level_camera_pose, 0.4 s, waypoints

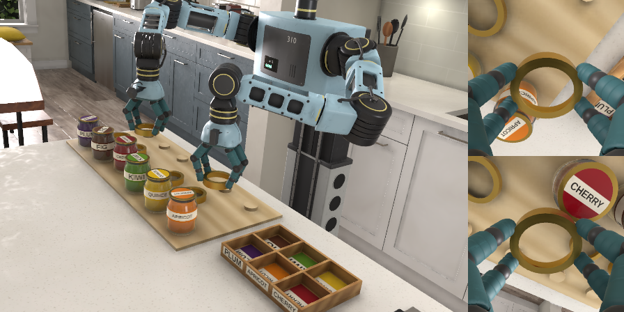R -201 446 1242, 0 100 0, -94 0 34, 52, tips 19 -34 131, 19 34 131, -19 35 131, -19 -35 131. L 4 457 979, 0 100 0, 92 0 -39, 51, tips 19 34 130, 19 -33 131, -19 -35 131, -19 35 131. Base. Camera 576, 3 38 92, 100 -9 0
R450611561500600500406500534052t500500500i500500500m500500500r500500500 L501614495500600500592500461051t500500500i500500500m500500500r500500500 B500500500

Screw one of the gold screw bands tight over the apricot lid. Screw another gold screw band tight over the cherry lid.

R440611556500600500421500438038t500508499i500486498m500485498r500514498 L488612485500600500597500474037t499492499i500515498m500513498r500486498
